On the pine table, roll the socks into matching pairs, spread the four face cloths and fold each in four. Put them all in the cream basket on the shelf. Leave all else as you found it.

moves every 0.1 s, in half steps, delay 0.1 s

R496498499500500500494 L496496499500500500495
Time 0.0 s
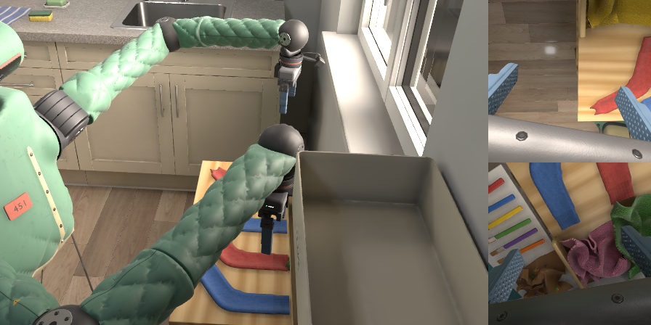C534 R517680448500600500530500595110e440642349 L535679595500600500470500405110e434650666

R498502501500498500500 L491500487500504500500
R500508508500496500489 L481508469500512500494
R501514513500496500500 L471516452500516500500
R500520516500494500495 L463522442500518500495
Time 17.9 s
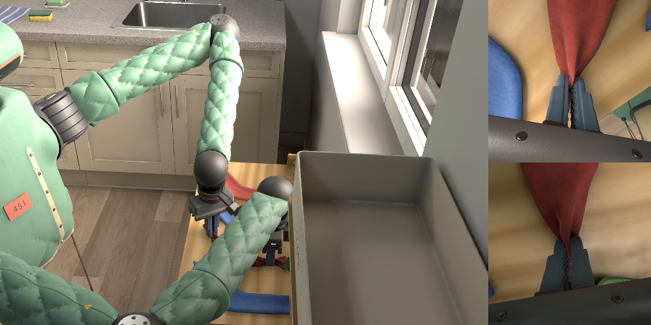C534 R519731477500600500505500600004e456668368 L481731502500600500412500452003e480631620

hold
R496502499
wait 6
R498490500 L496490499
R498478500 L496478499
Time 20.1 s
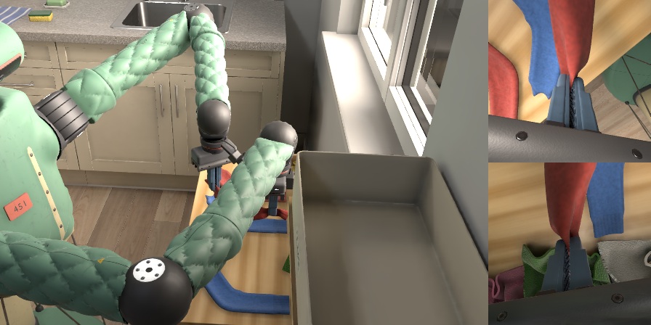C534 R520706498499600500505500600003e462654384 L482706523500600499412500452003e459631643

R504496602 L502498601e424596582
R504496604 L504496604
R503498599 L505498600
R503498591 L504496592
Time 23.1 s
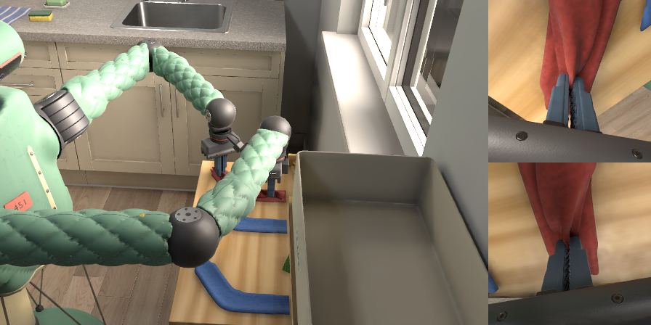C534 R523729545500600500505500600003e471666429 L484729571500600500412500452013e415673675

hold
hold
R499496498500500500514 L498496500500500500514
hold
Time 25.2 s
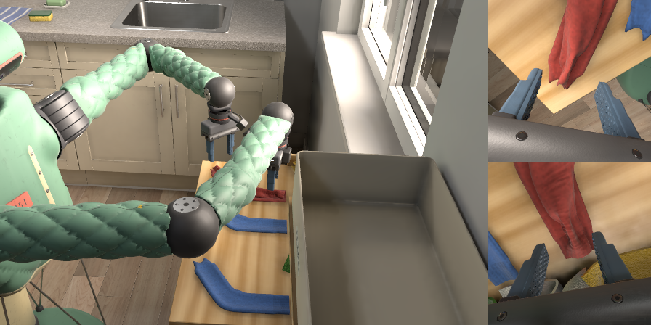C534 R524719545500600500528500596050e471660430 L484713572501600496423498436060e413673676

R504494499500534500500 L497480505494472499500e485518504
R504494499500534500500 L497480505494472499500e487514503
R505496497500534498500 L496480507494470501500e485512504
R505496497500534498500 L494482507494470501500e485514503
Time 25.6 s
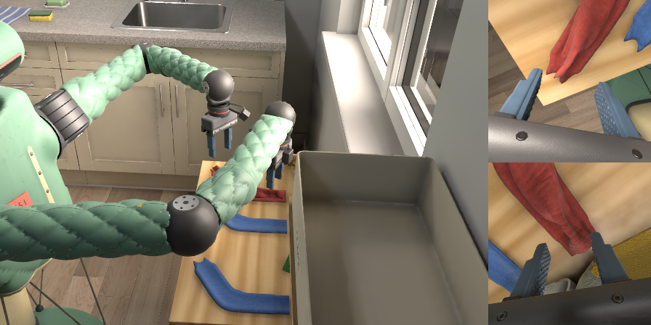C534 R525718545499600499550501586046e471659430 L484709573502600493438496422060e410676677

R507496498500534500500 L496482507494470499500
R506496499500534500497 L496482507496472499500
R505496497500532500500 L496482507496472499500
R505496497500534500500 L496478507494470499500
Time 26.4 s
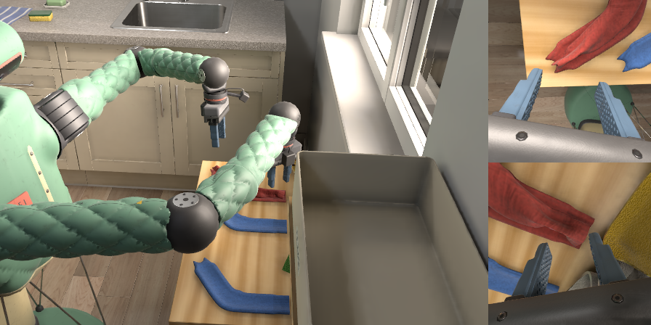C534 R528718545500600500588500548043e471658432 L483702577507598484482485403060e401682678

R505506497500536500500 L493476511489464503500
R507508498500538500500 L493476511487462503500
R504508499500538500500 L494478509487464503500
R502508499500538500500 L494476509487462503500
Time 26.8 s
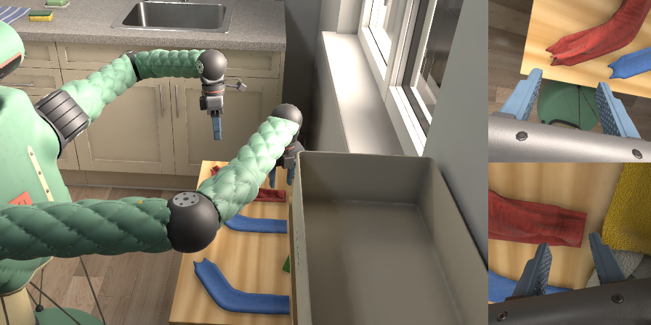C534 R530720545500600500597500526043e471659432 L482698579509597479506478403060e398686679

R500510498500538498500 L496476507489464503500
R500512498500536498500 L499476506489462503500e488516499
R500516500500522500500 L499478504486466505500
R498520500 L500478502485468504500
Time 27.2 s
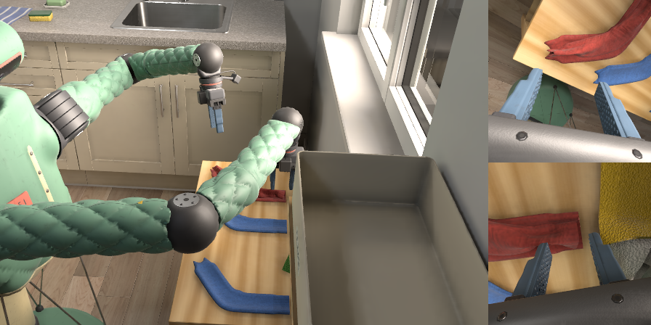C534 R530723545500600500600500498043e471660432 L482694581513595473532470410060e394689679

R496524499 L500478502483470504500
R496524499 L498478500483472504500
R498524500 L498480500483472504500e486518499
R498518500 L499484498485474504500e488516499
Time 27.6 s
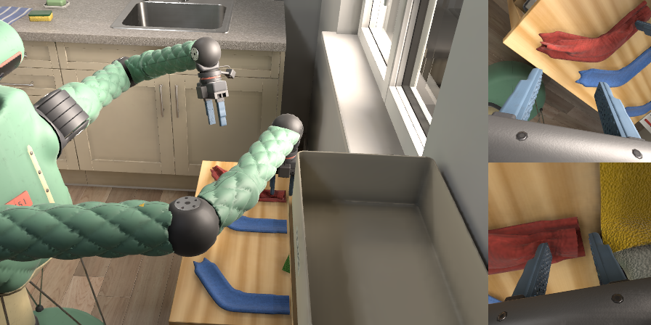C534 R530729545500600499600500495043e471663433 L482690582518592464554460426060e389694679

L499490498491482504500e494510499
hold
hold
hold
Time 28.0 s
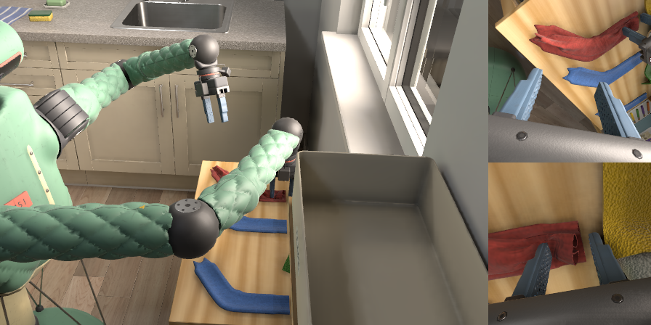C534 R530730545499600500600501495043e471664433 L482688581520590461563458434060e389695679

R498502500501500506497 L498496500
R498502500501500513500
R498502500502500511491
R496500499501500502487
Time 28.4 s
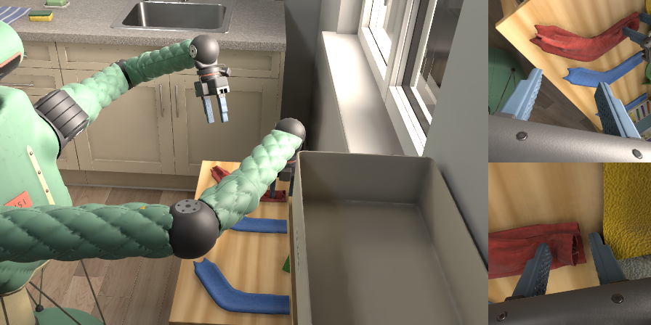C534 R530731545495600500600505495042e471665434 L482688582520590461563458434060e389695679

R497500497
R497500497499502496494
hold
R497502497500500498494
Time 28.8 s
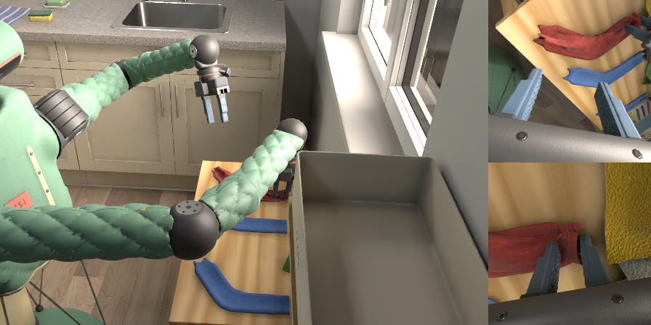C534 R530731545494600500600506494023e471666434 L482688581520590461563458434060e389695679

R494502499500498498500
R494502499501500496495
hold
R495502497499500498495
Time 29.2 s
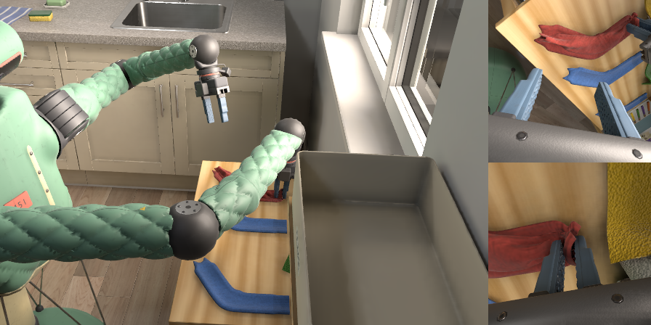C534 R529731545496600501600504494013e471665433 L482688582520590461563458434060e389695679

R494502499499500496500
R496502499499500496495
R496502499499500496500
R497502497499500496500
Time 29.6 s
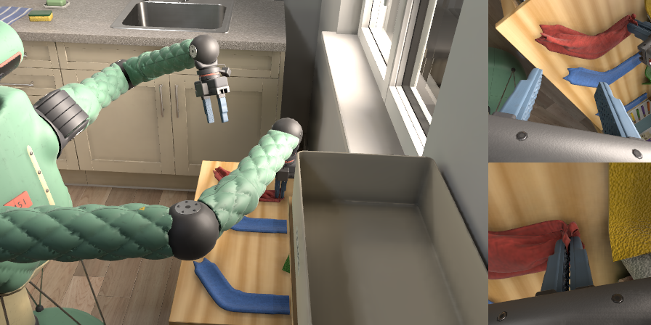C534 R529730545498600500600502494004e471665433 L482688582520590461563458434060e389695679

hold
hold
hold
R498500500
R496488499
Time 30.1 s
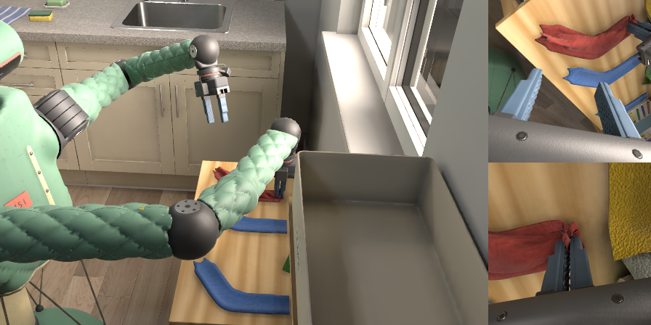C534 R529730545499600500600501494004e471664432 L482688582519590461563458434060e389695679

R492474500
R487454501
R485440503
R485440501
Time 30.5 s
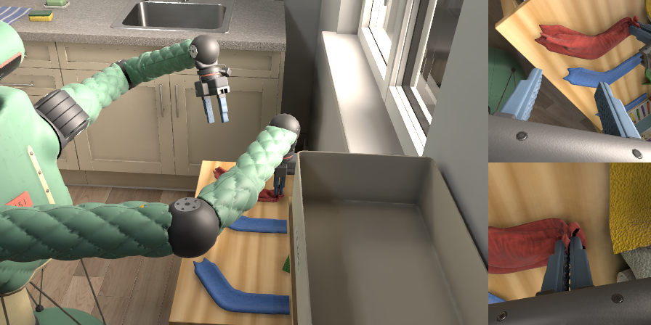C534 R528726545499600500600501494004e471661432 L482689582519590461563458434060e389695679

R487454501
R494472501
hold
hold
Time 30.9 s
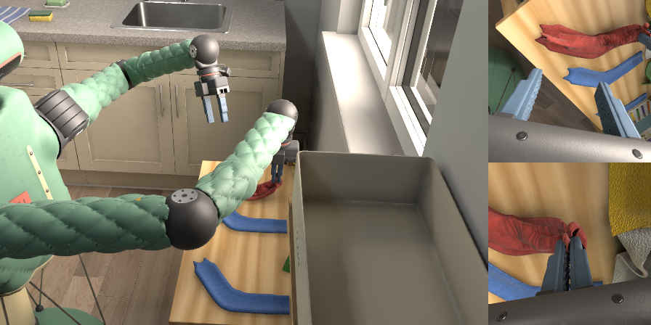C534 R526717546499600500600501494004e471656432 L482688582520590461562458434060e389695679

hold
hold
hold
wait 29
R491478502501496496500 L499492498493492502500
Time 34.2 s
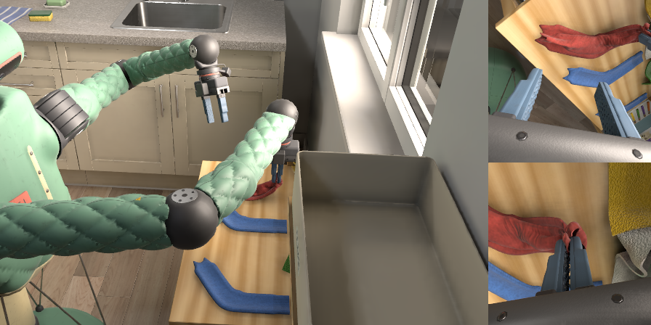C534 R526717546499600500600501494004e471656432 L482688582520590461563458434060e389695679

R484460506502494492500 L501490496486484507500
R477444509500494492500 L501486496484480508500
R473438508499494494500 L501486496486480509500
R473432510501494494500 L505484495486480509500
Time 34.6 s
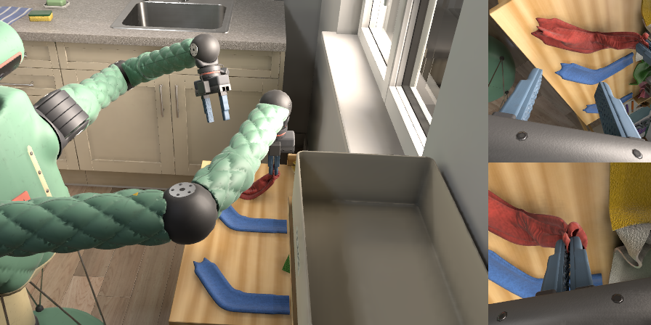C534 R523709547504600500600496498004e470652431 L483687581520587455571456446060e387696679

R473428510502494492500 L505484495483480510500
R475432510500494492500 L505484495484482508500e496510499
R477430511500494492500 L507486498484480508500e497512497
R481432512502494492500 L507490496486482509500e498506500
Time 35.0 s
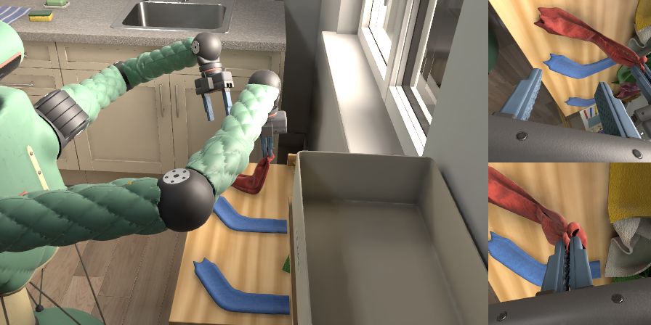C534 R518695549509600501600491502004e469643430 L484684580521583448581456462060e386697678

R483438510502492492500 L508492494487486509500
R484438508500492490500 L510492492487486509500
R486436509500494490500 L513490491485486511500
R486438509502494490500 L511492490485486511500
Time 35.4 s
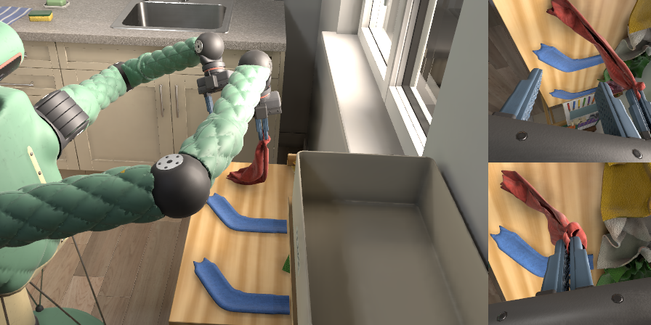C534 R515682552516599502599484507004e467636430 L487683579521579443588459476060e386697678

R486440509502492490500 L513492489486486509500
R488438507500492490500 L515492487487486509500e511500498
R490440506500494490500 L516492485487486509500
R493442504502494490500 L518494486486486509500
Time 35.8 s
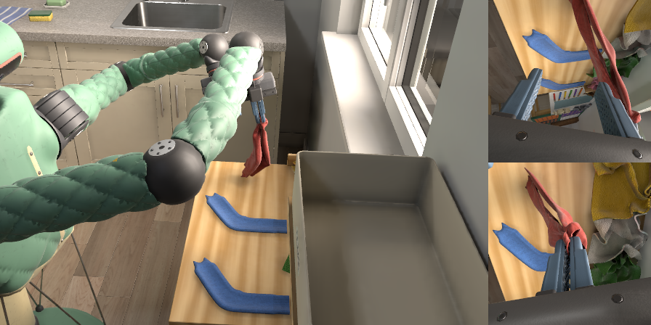C534 R513670554522597504597478511004e465628430 L490682577522575437592464488060e387697678

R496442501502492490500 L518496484486486509500
R499442494500492490500 L519494480486484513500
R501442486500494490500 L520494476486484517500
R502440474502494490500 L526494469485482519500
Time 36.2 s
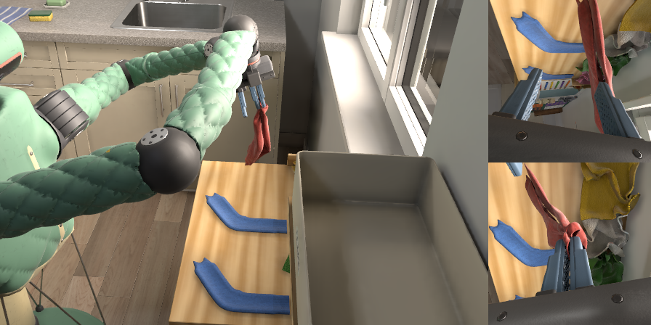C534 R513658554529596506594471516004e463622429 L495682574522570432596472502060e389695679

R505442462502494490500 L529496464487482518500
R506442452502494490500 L531496458487482518500e537472499
R507440446502494490500 L530494454485482519500e540472497
R507444446500494490500 L529494456485484519500e538470497
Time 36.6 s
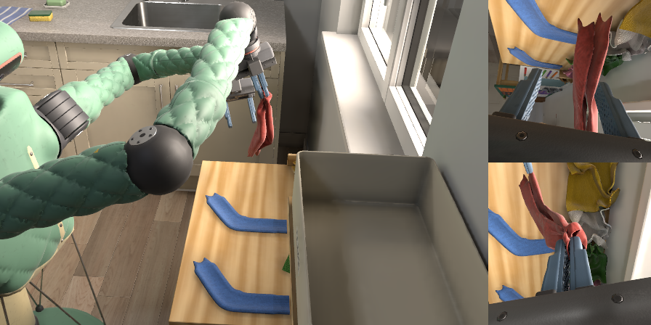C534 R514647546535593509591464519003e460616422 L501682566522566428598486517060e396689679

R507446446500494490500 L529494456485484519500
R506452450502494490500 L526496459486482517500
R506458452502494490500 L524496463486482517500
R506464460500494490500 L520494468486482517500
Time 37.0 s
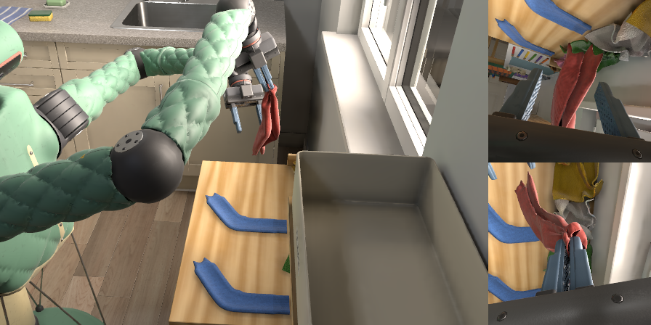C534 R516637535541591512588458523003e458612411 L508682557522561424595502530060e403683678

R503470470500494490500 L514494477487482518500
R499482485 L505496487491490510500
hold
L498496500500500500500
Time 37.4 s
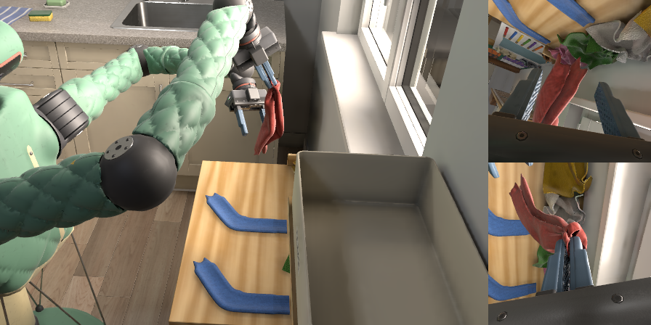C534 R517632530545588513585453525003e456610405 L511681553524557421592514538060e406679677

hold
hold
L497496497500500500500
hold
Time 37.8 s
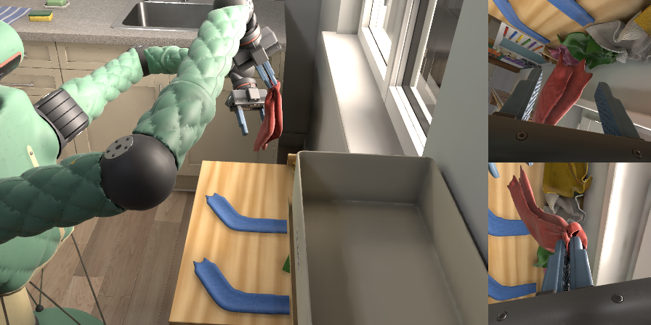C534 R517632530545588513585453525003e456610405 L511681553524557422591514538060e406679677

hold
hold
hold
hold
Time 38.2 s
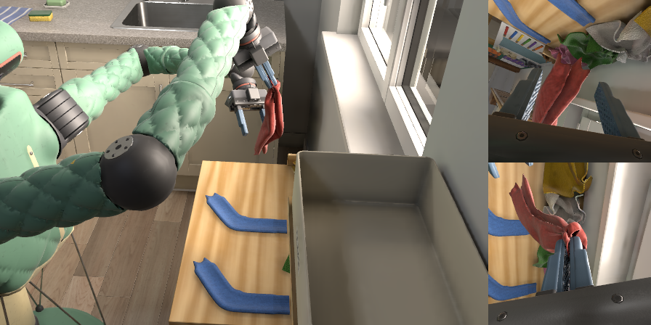C534 R517632530545588513585453525003e456610405 L511681553524557422591514538060e406679677

hold
hold
hold
hold
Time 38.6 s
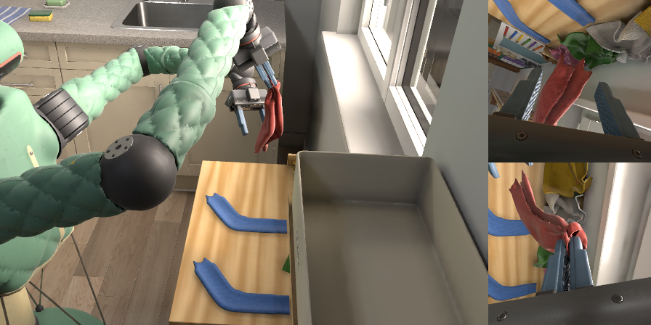C534 R517632530545588513585453525003e456610405 L511681553524557422591514538060e406679677

hold
hold
hold
hold
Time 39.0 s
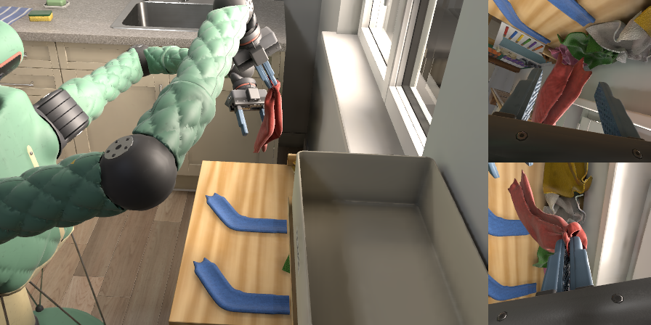C534 R517632530545588513585453525003e456610405 L511681553524557422591514538060e406679677

hold
hold
hold
hold
